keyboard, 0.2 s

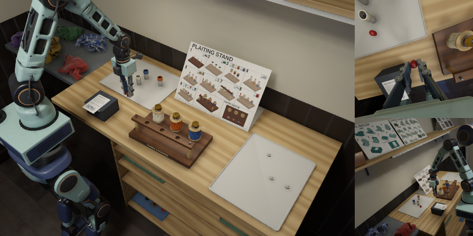R -241 971 1154, 0 100 1, 78 0 -63, 21. Base. Camera 1103, -1 71 71, 100 1 0

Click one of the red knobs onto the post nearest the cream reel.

> d18 r20 s50 q5 x9
